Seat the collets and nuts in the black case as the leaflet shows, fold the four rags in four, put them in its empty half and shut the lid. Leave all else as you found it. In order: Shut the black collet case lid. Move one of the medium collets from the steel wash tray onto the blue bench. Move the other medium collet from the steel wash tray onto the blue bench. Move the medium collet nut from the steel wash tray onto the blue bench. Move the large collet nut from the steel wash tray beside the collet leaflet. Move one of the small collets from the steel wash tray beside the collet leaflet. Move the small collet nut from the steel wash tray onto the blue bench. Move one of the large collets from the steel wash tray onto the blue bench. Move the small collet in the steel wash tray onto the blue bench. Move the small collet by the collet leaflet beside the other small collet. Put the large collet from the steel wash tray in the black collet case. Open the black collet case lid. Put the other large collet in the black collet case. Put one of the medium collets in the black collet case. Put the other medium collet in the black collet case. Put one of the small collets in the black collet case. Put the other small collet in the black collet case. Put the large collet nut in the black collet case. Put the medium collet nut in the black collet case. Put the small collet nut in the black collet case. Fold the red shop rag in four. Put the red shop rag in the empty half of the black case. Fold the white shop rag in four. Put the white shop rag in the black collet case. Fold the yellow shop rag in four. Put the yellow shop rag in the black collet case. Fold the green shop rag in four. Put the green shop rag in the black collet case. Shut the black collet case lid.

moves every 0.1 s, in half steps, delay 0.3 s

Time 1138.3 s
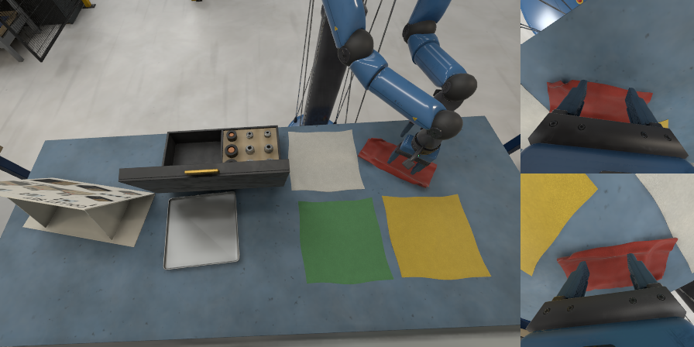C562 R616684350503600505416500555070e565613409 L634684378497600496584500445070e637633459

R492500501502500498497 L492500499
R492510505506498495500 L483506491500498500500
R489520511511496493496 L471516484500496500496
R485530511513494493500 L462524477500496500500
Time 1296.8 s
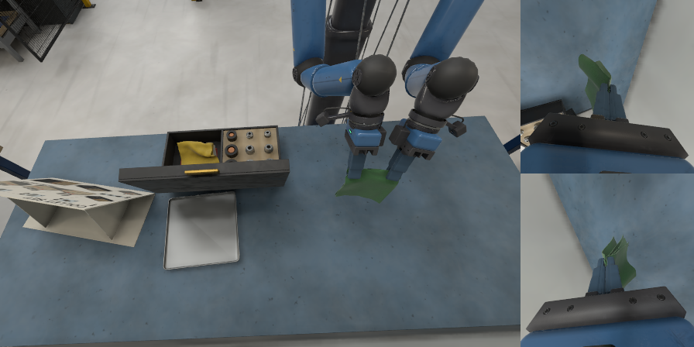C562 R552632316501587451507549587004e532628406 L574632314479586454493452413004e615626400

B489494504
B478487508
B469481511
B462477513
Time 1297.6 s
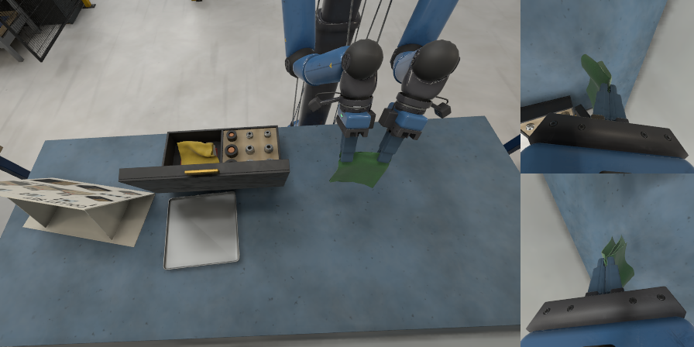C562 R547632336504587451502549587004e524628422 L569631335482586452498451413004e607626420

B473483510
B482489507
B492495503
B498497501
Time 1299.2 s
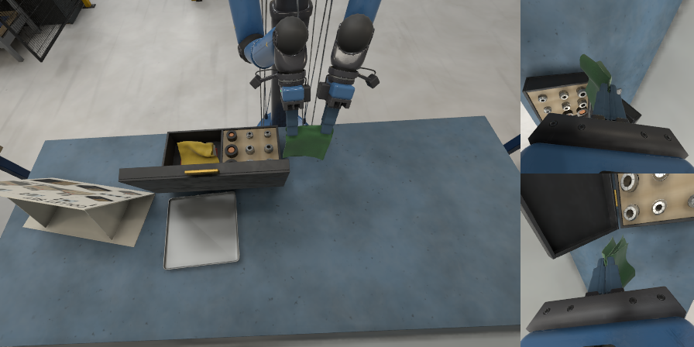C562 R507632348506587452498548587004e481628437 L530632349484586452502452413004e564626439

B498441503
B498442503
B498442502
B498444502
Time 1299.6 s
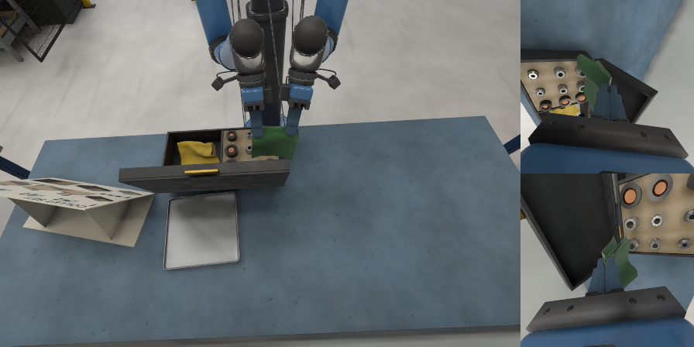C562 R486632348507587452497549587004e456628435 L508632349485586452503451413004e539626439

B498446503
B498448503
B498452503
B498456502
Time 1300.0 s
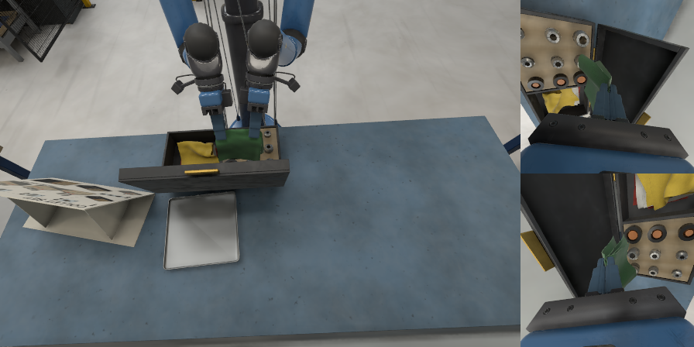C562 R461632346507587452496548587004e431628434 L484632347485586452504452413004e515626438

B499461502
B499466502
B499471501
B499477501
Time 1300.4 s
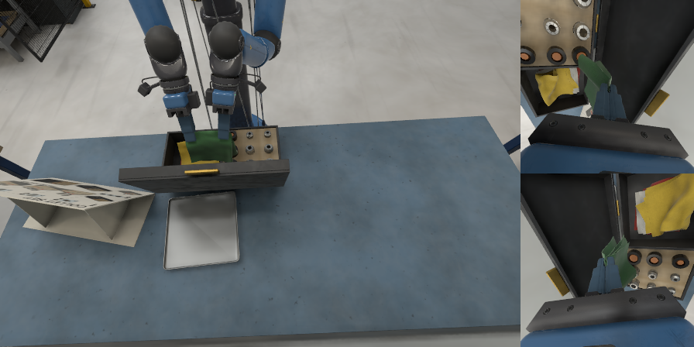C562 R442632345508587452496549587004e412628432 L464632346486586451504451413004e495626437

B499483501
B499490500
hold
hold
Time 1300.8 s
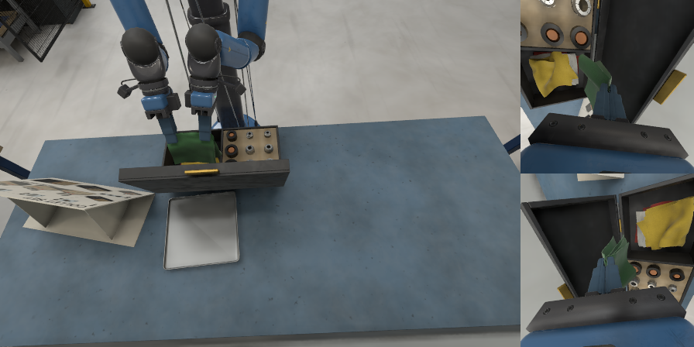C562 R432632345508587452495548587004e401628432 L454632346486586451505452413004e484626437

hold
hold
hold
hold
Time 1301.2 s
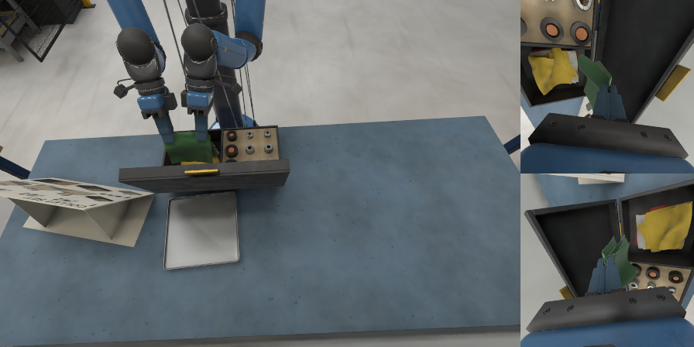C562 R432632345508587452495549587004e400628432 L454632346485586451505452413004e484626437

hold
hold
hold
hold
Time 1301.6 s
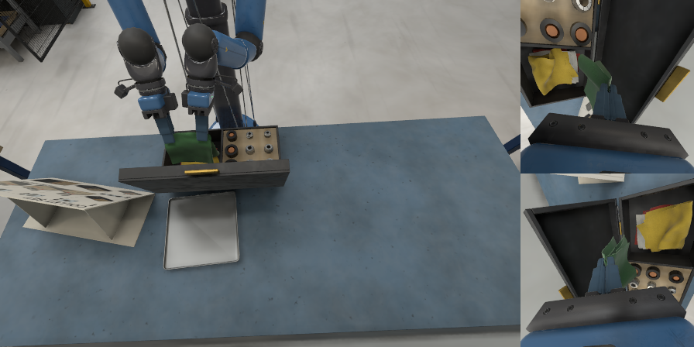C562 R431632345508587452495548587004e400628432 L453632346486586451505452413004e484626437

hold
hold
R486510503 L485512505
R473522507498500500500 L473524507498502500500
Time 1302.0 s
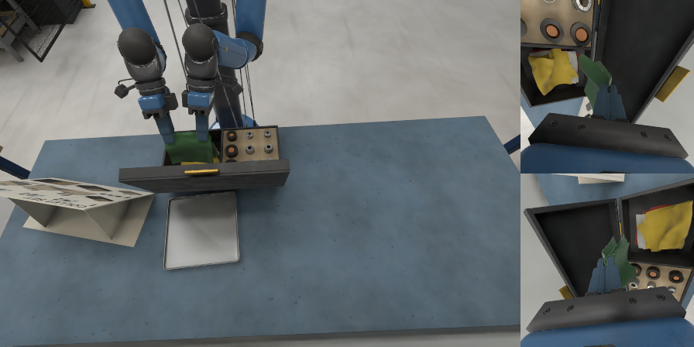C562 R432632345508587452495548587004e400628432 L454632346485586451505452413004e484626437

R467530509498502500500 L467532509
R467532509498502500500 L467536509498502500500
R475538508496502500500 L478542504496504500500
R485544505494504499500 L488548499494504501500
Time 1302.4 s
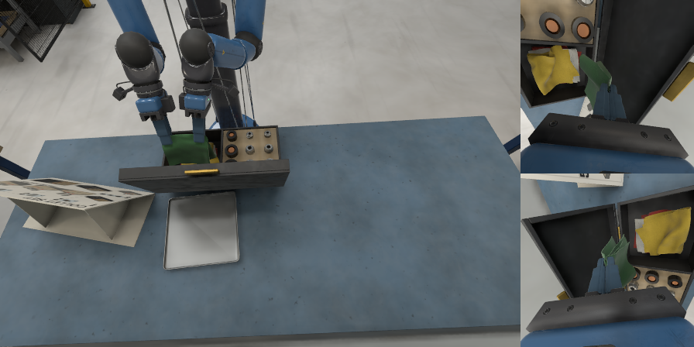C562 R427637346507587451496549587004e397630436 L449637347485586451504451413004e483627440

R492548501496506500500 L494550495494504501500
R494548497496504500500 L497550494496506500500
R496548496494506501500 L499548490494508499500
R499548492494508501500 L502548484494508499500
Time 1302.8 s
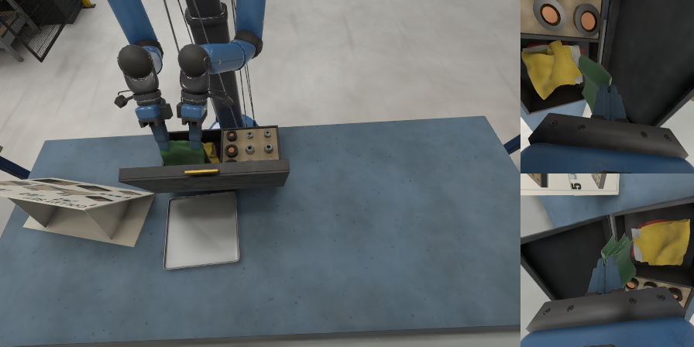C562 R423646347506586449499552586004e394632444 L445647347483584448502448415004e484629445

R501546490494510499500 L504546482494508499500
R501542490494510499500 L504540484494508499500
R500534496494506501500 L503532494496506502500
R500528504 L501524506496502500500
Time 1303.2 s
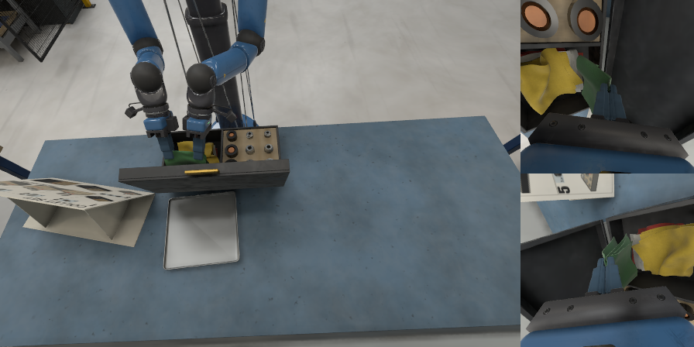C562 R423658344503583444504555583004e392633448 L445659343480582446495444417004e485630447

R498522518498498500500 L500518524498496500500
R497518530498494500500 L498518538500492500500
R494520540500490500500 L496518544500490500500
R494522544502490498500 L495520546502490500500
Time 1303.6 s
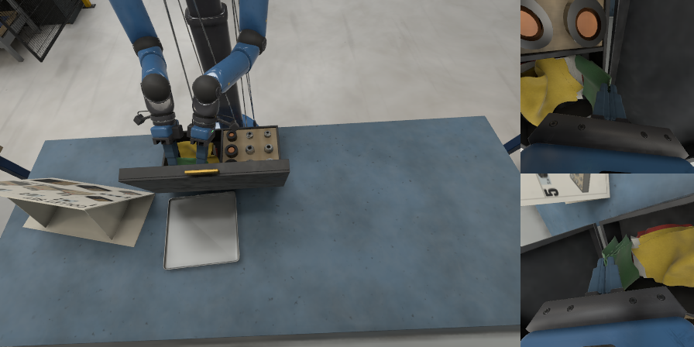C562 R423664345502582443504557582004e391633451 L445664345479581445495443418004e487631450

R496524544504492498500 L497524546504492500500
R496526542506492501500 L497526546504494498500
R496530542506494501500 L495528546506494499500
R496530542506496501500 L498528544506496501500
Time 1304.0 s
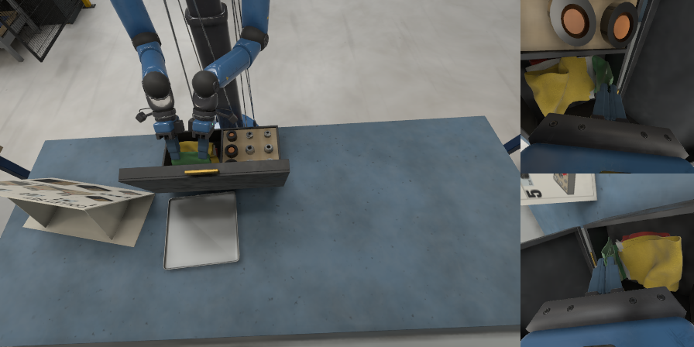C562 R422669355506583444499556583004e387634460 L444669355483582445501444417004e489633458

R496528540506498501500 L498528542506498501500
R496528536506498501500 L496528538506498501500
R495524528 L497524530
R496516520502500500500 L500518522504500498500
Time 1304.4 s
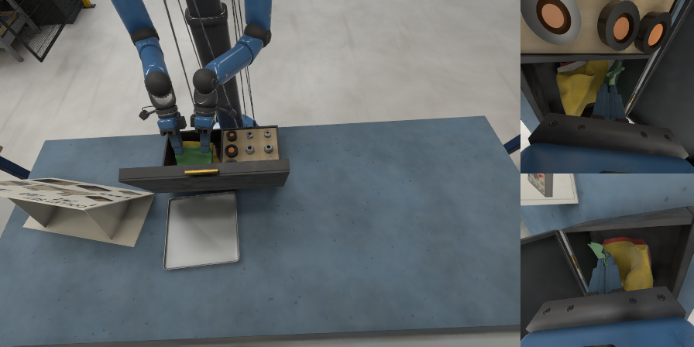C562 R421676364508585448496552585004e384633467 L443675365485584448504448415004e492633465

R499508512 L501510512
R500502502
hold
hold
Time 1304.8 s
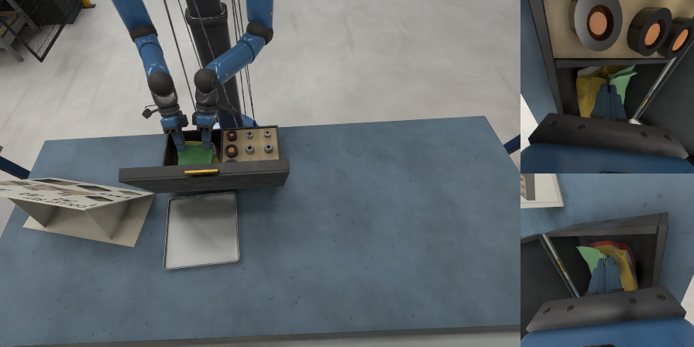C562 R420679369508586450495551586004e382633471 L443679370486585450504450413004e493633467

hold
hold
R498500500500500500516 L500500500500500500516
hold
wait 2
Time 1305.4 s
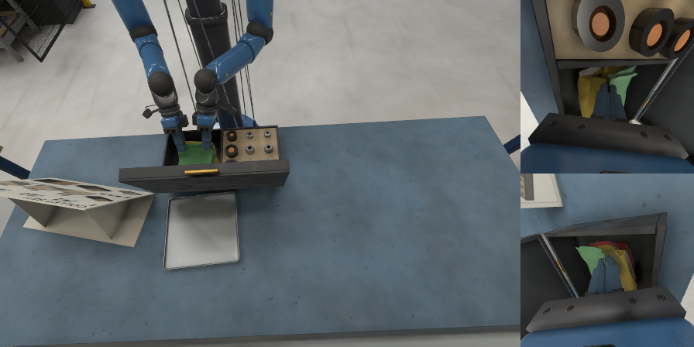C562 R420680369508586450495550586004e383633471 L443679370486585450504450413004e493633467

hold
hold
hold
hold
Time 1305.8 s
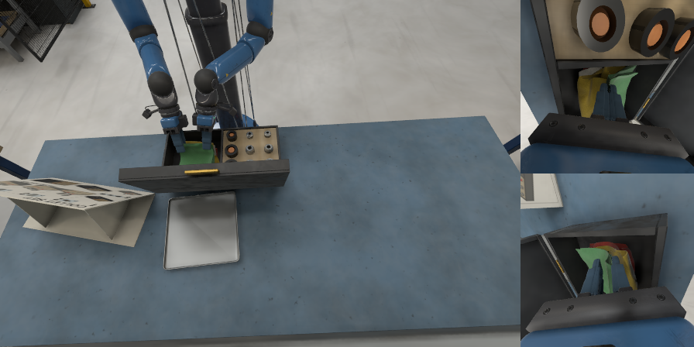C562 R420680368508586450495550586020e383633471 L443679370486586450504450413004e493633467

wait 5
L498500502
hold
hold
hold
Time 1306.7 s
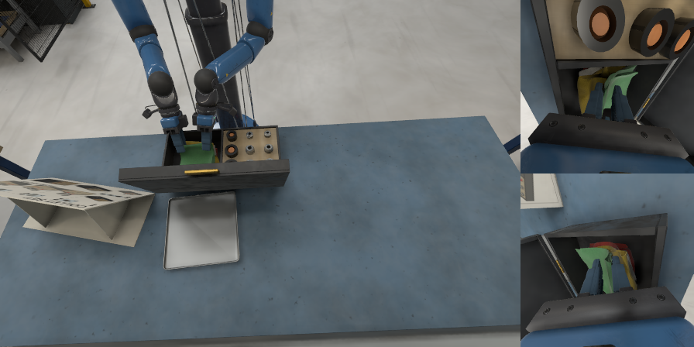C562 R420680368508586450495550586020e383633471 L443679370486585450504450413020e493633467

R499486514502500500500 L499486512
R497474526504500500500 L498474524502502502500
R496470536506500501500 L497472534504502502500
R494470540506500501500 L496470538506500501500
R489466527508500501500 L503466528508498497500
